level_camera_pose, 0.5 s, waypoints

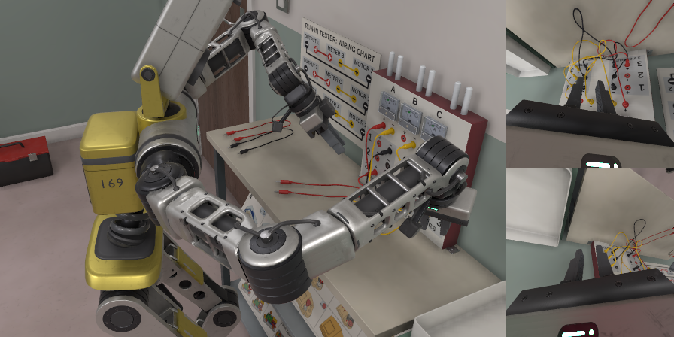R 321 565 720, 24 88 41, -86 0 50, 23. L 198 579 1048, 63 77 -10, 15 0 99, 23. Base. Camera 798, -1 52 85, 100 1 0
R580641430524588541414500550023 L550645512563577490515500599023 B500500500

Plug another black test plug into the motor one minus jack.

R580641430524588540414500550023 L528651535543579456571500570023
